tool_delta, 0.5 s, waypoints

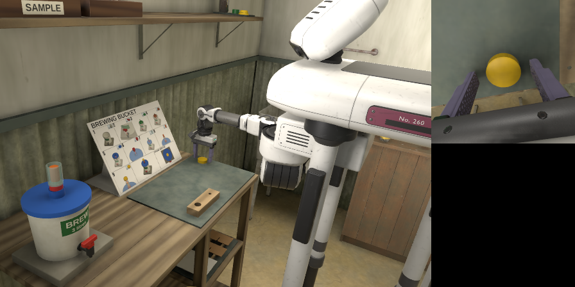R -7 691 1443, 0 100 0, -88 0 48, 70. Base. Camera 722, 3 39 92, 100 -8 0

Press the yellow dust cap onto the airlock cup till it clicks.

R500500509500500500455 B500500500
